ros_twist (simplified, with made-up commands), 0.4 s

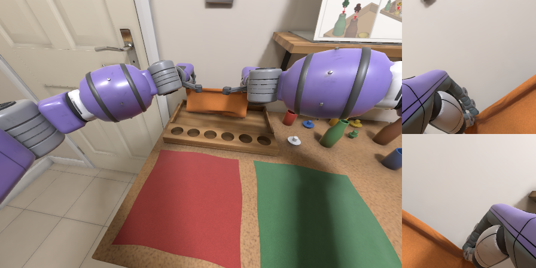R 740 -77 125, 56 -2 -83, 83 -2 56, 0, tips 14 47 122, 18 56 126, 4 54 124, -12 50 122. L 746 128 125, 56 -1 -83, -83 3 -56, 0, tips 15 -48 121, 24 -54 125, 5 -56 124, -12 -51 122. Base. Head 8 42. Camera 213 12 362, 74 10 -67, 14 -99 0

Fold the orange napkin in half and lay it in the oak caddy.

right_twist: {linear: {x: -0.030, y: -0.001, z: -0.010}, angular: {x: 0.00, y: 0.07, z: 0.00}}
right_gripper: {position: 0.000}
right_thumb: {thumb_x: 0.000, thumb_y: 0.000, thumb_z: 0.000}
right_index: {index_x: 0.000, index_y: 0.000, index_z: 0.000}
right_middle: {middle_x: 0.000, middle_y: 0.000, middle_z: 0.000}
right_ring: {ring_x: 0.000, ring_y: 0.000, ring_z: 0.000}
left_twist: {linear: {x: -0.031, y: -0.002, z: -0.010}, angular: {x: -0.01, y: 0.04, z: 0.00}}
left_gripper: {position: 0.000}
left_thumb: {thumb_x: 0.000, thumb_y: 0.000, thumb_z: 0.000}
left_index: {index_x: 0.000, index_y: 0.000, index_z: 0.000}
left_middle: {middle_x: 0.000, middle_y: 0.000, middle_z: 0.000}
left_ring: {ring_x: 0.000, ring_y: 0.000, ring_z: 0.000}
cmd_vel: {linear: {x: 0.000, y: 0.000}, angular: {z: 0.000}}
head: {pan: 0.00, tilt: 0.00}
